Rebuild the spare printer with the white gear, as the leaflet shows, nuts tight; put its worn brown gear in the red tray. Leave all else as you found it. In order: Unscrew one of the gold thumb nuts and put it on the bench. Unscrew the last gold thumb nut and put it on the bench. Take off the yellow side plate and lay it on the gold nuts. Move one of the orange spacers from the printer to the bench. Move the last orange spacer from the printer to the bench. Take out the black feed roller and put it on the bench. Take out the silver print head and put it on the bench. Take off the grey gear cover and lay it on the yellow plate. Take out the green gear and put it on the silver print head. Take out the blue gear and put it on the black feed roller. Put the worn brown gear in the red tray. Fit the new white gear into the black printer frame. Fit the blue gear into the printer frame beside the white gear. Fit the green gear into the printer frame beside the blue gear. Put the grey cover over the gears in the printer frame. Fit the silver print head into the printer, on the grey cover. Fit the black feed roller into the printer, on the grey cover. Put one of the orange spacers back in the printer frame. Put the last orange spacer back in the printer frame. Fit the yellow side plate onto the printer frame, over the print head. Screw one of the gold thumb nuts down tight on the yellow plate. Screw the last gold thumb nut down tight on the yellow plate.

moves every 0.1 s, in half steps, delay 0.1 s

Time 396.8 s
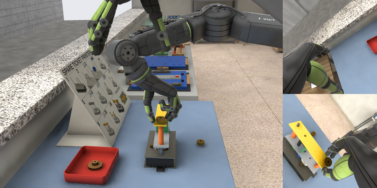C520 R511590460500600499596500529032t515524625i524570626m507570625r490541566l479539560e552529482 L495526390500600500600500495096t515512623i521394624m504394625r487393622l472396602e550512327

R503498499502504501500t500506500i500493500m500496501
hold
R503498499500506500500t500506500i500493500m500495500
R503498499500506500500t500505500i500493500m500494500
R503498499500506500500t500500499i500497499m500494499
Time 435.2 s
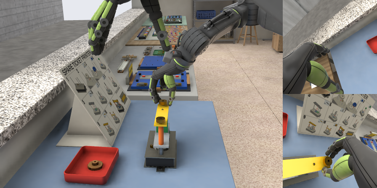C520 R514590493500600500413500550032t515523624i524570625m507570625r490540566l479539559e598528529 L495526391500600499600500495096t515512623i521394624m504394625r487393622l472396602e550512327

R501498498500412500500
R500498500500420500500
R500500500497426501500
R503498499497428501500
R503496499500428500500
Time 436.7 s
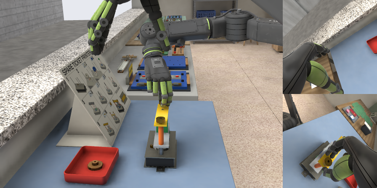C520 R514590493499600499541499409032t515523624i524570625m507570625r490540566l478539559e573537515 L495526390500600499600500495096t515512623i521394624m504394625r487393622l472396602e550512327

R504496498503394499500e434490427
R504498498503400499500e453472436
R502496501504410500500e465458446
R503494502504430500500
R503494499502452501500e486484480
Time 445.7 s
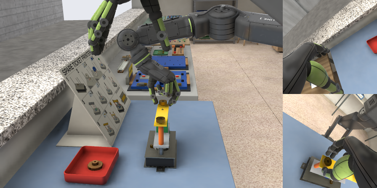C520 R514590493500600499599500487031t515524624i524570625m506570625r490540566l479539560e561530500 L495526390500600500600500495096t515512623i521394624m504394625r487393622l472396602e550512327

R503498499502494501500
hold
hold
R502498497500502500500t500505500i500495500m500495500
R502498497500504500500
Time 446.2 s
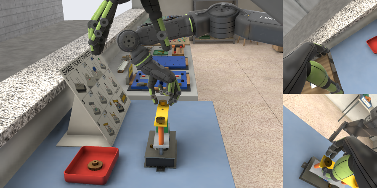C520 R514590493499600499600501493031t515524624i524570625m506570625r490540566l479539560e561530500 L495526390500600499600500495096t515512623i521394624m504394625r487393622l472396602e550512327

R501498498500506500500i500495500m500495500
R503498499500506500500t500504500i500495500m500495500
R504498498500506500500t500504500i500495500m500495500
R504498498500508500500t500499500i500495500m500495500
R503498499500516500500t500504499i500498499m500499499r500500499
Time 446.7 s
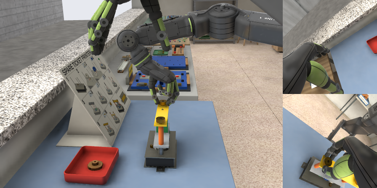C520 R514590493500600499599500487020t515528625i524563626m506563626r490540566l479539560e561530500 L495526390500600499600500495096t515512623i521394624m504394625r487393622l472396602e550512327

R501498498500528500500t501513496i499495498m500496497r500500497l500500498
R501498498502550501500t502521494i498493497m500493496e505502508
R503498499502574501500t503520494i498491497m500492497r500500497l501500497
R503496499500594500500i498490497r500500497
R504496498499606502500m499491497r500500497l501501497e550500561
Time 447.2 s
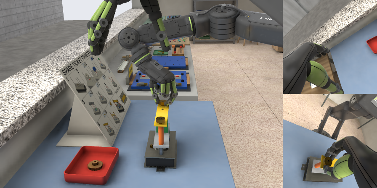C520 R514590493499600500587500451017t514530624i524563625m506562625r490540564l479539558e563531504 L495526390500600500600500495096t515512623i521394624m504394625r487393622l472396602e550512327

R504496498499610502500t504519494r500500497
R503496499500612500500r500500497l500500498
R503496499500614500500m500492497l500500498e592494568
R501496498501612503500r500501497l500500498
R502498497501606503500e587488546
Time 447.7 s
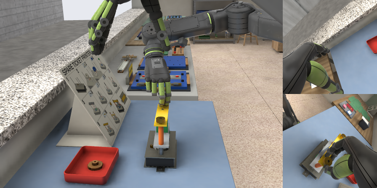C520 R514590493500600500491500400017t514531624i524563625m506561625r490540559l479540554e588530525 L495526390500600499600500495096t515512623i521394624m504394625r487393622l472396602e550512327

R503498499501598503500l500501498
R501496498499586502500
R502496497500574500500r499501499
R502496497500568500500
R502498497500566500500e524500507
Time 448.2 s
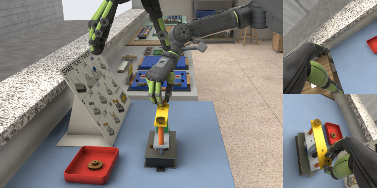C520 R514590493500600500424500435017t515530624i524563625m506561625r490541557l479541551e602528531 L495526390500600499600500495096t515512623i521394624m504394625r487393622l472396602e550512327

R502496497500568500500t504519494r500501499l500501499e513512506
R502496497500568500500e502520504
R502498497500568500500e494518501
R501498498500574500500e477518495
R502496497503584499500
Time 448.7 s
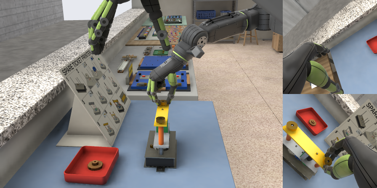C520 R514590493500600500400500499017t515530624i524563625m506561625r490543556l478542551e604532532 L495526391500600499600500495096t515512623i521394624m504394625r487393622l472396602e550512327

R502498497503594499500
R501498498500604500500
R501498498500612500500e408474451
R501498498501614498500
R501496498502614497500
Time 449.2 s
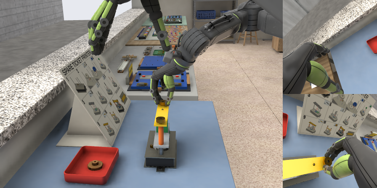C520 R514590493499600499433500574017t515530624i524563625m506561625r490543556l478542550e589529525 L495526390500600499600500495096t515512623i521394624m504394625r487393622l472396602e550512327

R501498498502614497500e416498434
R503498499501614498500e429490436
R504498498501614498500e439476432
R503498499501614498500e444474431
R503498499499616497500e455488440
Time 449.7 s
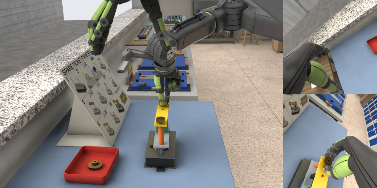C520 R514590493499600500533501595017t515530624i524563625m506561625r490543556l478542550e569525509 L495526390500600500600500495096t515512623i521394624m504394625r487393622l472396602e550512327

R503496499498604499500
R504498498499572497500e476492462
R504498498499544497500e482462454
R503496499500522500500e489466465
hold
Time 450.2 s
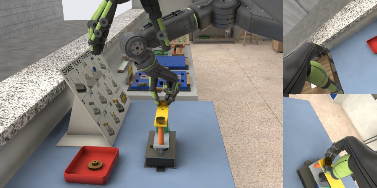C520 R514590493500600500591500542017t515530624i524563625m506561625r490543556l478542550e561519495 L495526390500600499600500495096t515512623i521394624m504394625r487393622l472396602e550512327

R503496499
hold
Rt502514496i499492498m500495498
R503496499500496500500t501504499i500498499m500498499
R503496499500488500500t500499500i500501500m500501500
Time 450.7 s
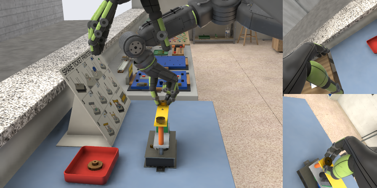C520 R514590493500600500591500541017t515530624i524563625m506561625r490543556l478542550e561518495 L495526390500600500600500495096t515512623i521394624m504394625r487393622l472396602e550512327

R503496499498470499500t500497500i500504500m500503500
R503498499498448499500t500495500i500505500m500507500
R503498499500422500500t500494500i500506500m500508500r500497503l500499501
R504498498500402500500t500496500r500498506l501498505e530482532
R504498498500392500500t500499500r500499505l500498504e539500552
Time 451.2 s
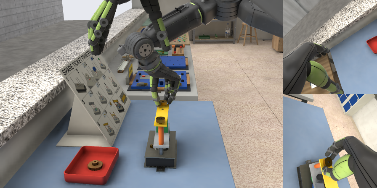C520 R514590493500600500568500573028t515525624i524568625m506568625r490542556l478542551e563515497 L495526390500600499600500495096t515512623i521394624m504394625r487393622l472396602e550512327

R501498498500392500500m501500500r500500503l501499506e548516567
R501496498499392502500r500500502l500499504e555526571
R501498498500392500500r500500502l501499504e565540577
R501498498500392500500r500500502l500500502
R500498500500392500500r500500502
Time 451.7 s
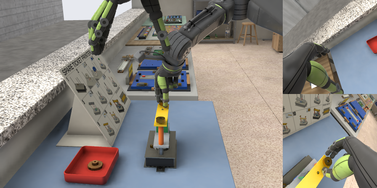C520 R514590493500600500472500596032t515523624i524570626m507570625r490540563l479539558e578519516 L495526390500600500600500495096t515512623i521394624m504394625r487393622l472396602e550512327

R501496498499392502500r500500502l500500501e587542560
R504498498499394502500r500500502
R503498499500404500500
R500498500500412500500
R500498500499420502500
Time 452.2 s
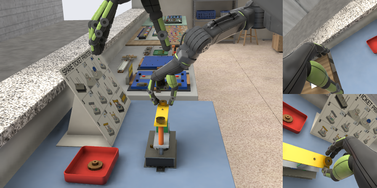C520 R514590493501600501404500529032t515523624i524570626m507570625r490540565l479539560e600529530 L495526391500600499600500495096t515512623i521394624m504394625r487393622l472396602e550512327

R501498498499426502500
R501498498500428500500
R501498498500430500500
R503498499500428500500
R501496498500426500500e475518494
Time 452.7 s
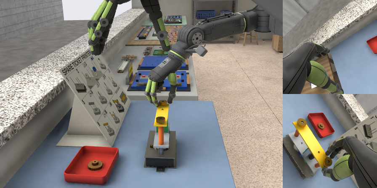C520 R514590493500600500412500453032t515523624i524570626m507570625r490540566l479539560e604533532 L495526390500600499600500495096t515512623i521394624m504394625r487393622l472396602e550512327

R502498497500422500500
R502500497500414500500
R502496497499406502500
R502496497499398502500
R502498497500394500500
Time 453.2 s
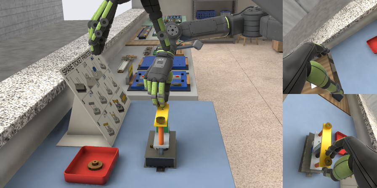C520 R514590493500600500465500406032t515523624i524570626m507570625r490540566l479539560e593536528 L495526391500600499600500495096t515512623i521394624m504394625r487393622l472396602e550512327

R502498497500390500500e404502434
R502498497502390501500
R504496498502390501500
R506498499503392499500e428492426
R503498499503398499500e446478432
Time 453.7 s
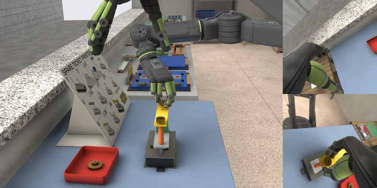C520 R514590493499600498569499428032t515523624i524570626m507570625r490540566l479539560e566537508 L495526390500600499600500495096t515512623i521394624m504394625r487393622l472396602e550512327

R503496499504406500500e460460443
R503496499504424500500
R502494501502446501500e485478474
R503498502500468500500
hold
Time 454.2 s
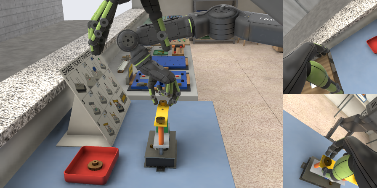C520 R514590493500600499599500487032t515523624i524570626m507570625r490540566l479539560e561530500 L495526390500600500600500495096t515512623i521394624m504394625r487393622l472396602e550512327

hold
hold
R502496497t500503500i500497500m500498500
R502496497502504501500t500505500i500494500m500495500
R504496498502506501500t500505500
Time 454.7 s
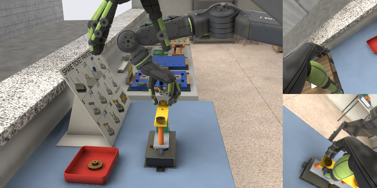C520 R514590493500600499600500492029t515525624i524569626m507569625r490540566l479539560e561530500 L495526390500600499600500495096t515512623i521394624m504394625r487393622l472396602e550512327

R504498498500506500500t500505500i500494500m500495500
R504498498500506500500t500502500i500494500m500495500
R504498498500508500500t500499500i500494500m500495500
R501498498500516500500t501506498i499497499m499498499
R501498498500528500500t502520494i498492497m499493496r500500498l500501498
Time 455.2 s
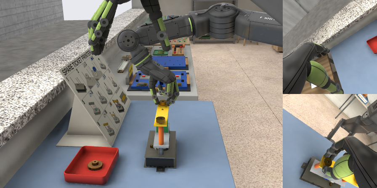C520 R514590493500600499599500485020t515527625i525561626m507563626r490540566l479539560e561530500 L495526390500600499600500495096t515512623i521394624m504394625r487393622l472396602e550512327

R501498498500550500500t504532488i497487494m499487493r500500497l501500497
R502498497500574500500t504534486i497484494m499485493l501501497e516508524
R504498498502594501500i497483493m499485493r500500497l501501497
R504496498502606501500r500500497e552498560
R502496497499612502500l500500498
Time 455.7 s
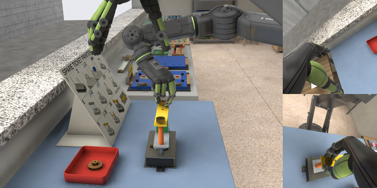C520 R514590493500600500569501428015t514531624i524561625m505562624r490540562l479540556e566532507 L495526391500600499600500495096t515512623i521394624m504394625r487393622l472396602e550512327

R502496497499616502500r500500497l500500498e584490573
R502496497500616500500
R502496497500614500500r500501497l500501498
R501496498499604502500e585492545
R501496498501596503500
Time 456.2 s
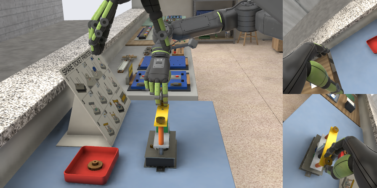C520 R514590493500600500469501405015t513532624i525561625m505562624r490541558l479541553e589530526 L495526391500600499600500495096t515512623i521394624m504394625r487393622l472396602e550512327

R499496497501586503500t506528488i496485494m501487494r499501498l500501498
R499496497499576502500t505523492i497487496m501489496
R499496497500568500500t505527489i497485494m501488495
R501496498500566500500t504522492i497487495m500490496r500502499
R502496497500568500500t504526490i496486495m499489495e513508506
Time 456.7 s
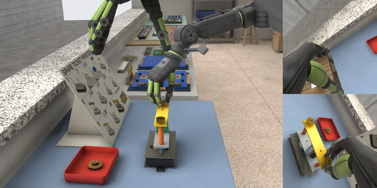C520 R514590493500600501410500457015t514531624i525561625m507562625r490542556l478542551e604527531 L495526391500600499600500495096t515512623i521394624m504394625r487393622l472396602e550512327

R502496497500568500500t505529488i496484494m499487494r500501500e504522505
R501496498500568500500t506532486i496483493m500485493e494518501
R500496500500576500500i497482493e477518495
R501498498500588500500
R501498498500596500500
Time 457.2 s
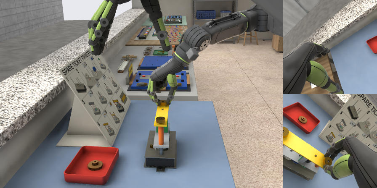C520 R514590493500600500401500517015t514531624i525561625m507562625r490543556l478542551e603532532 L495526390500600499600500495096t515512623i521394624m504394625r487393622l472396602e550512327

R501496498500606500500
R501496498501614498500
R501498498501616498500e403482440
R501498498503616499500
R503496499501616498500e417494433
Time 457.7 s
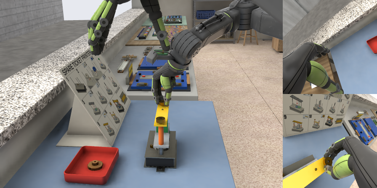C520 R514590493499600500474500596015t512531624i525560625m507562625r490543556l478542551e578528518 L495526390500600499600500495096t515512623i521394624m504394625r487393622l472396602e550512327

R503496499501606498500t510532486m498485493e434490439
R506496499501580498500t511531487e455482451
R506496499501550498500t512530488i495485494e474478465
R506496499500522500500t513532486i495484493
R506496499500506500500
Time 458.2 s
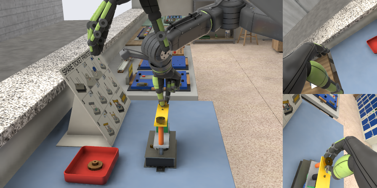C520 R514590493499600500535500594015t510531624i524560625m506563625r490543556l478542551e568524508 L494526390500600499600500495096t515512623i521394624m504394625r487393622l472396602e550512327

Rt514532486
hold
R506496499498504499500
R506496499498512499500
R506496499500518500500
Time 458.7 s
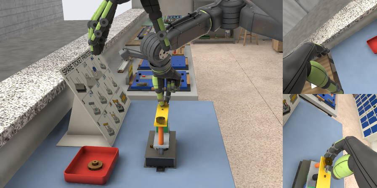C520 R514590493499600500539501592015t512531624i524560625m506562625r490543556l478542551e568524507 L495526390500600499600500495096t515512623i521394624m504394625r487393622l472396602e550512327

R506496499500518500500
R506496499500520500500
R506496499501530498500t514532486i496482493e486492480
R506496499499532497500
R507496497498520499500
